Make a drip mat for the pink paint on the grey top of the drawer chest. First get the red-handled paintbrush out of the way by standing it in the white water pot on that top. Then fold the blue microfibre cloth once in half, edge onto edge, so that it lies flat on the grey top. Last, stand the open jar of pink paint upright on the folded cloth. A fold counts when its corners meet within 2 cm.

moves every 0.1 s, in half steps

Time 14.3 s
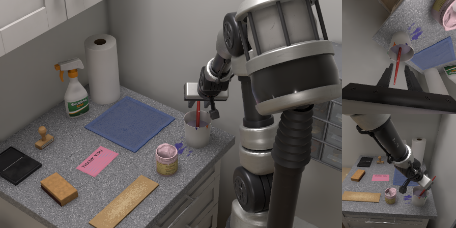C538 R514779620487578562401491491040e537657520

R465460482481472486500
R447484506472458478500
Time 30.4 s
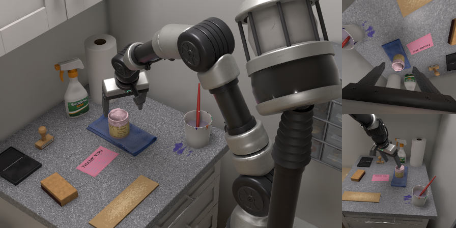C538 R455773603486590541406500467098e513662517

hold
hold
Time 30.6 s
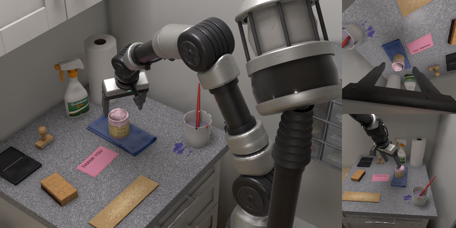C538 R455773603486590541406500467098e513662517

done
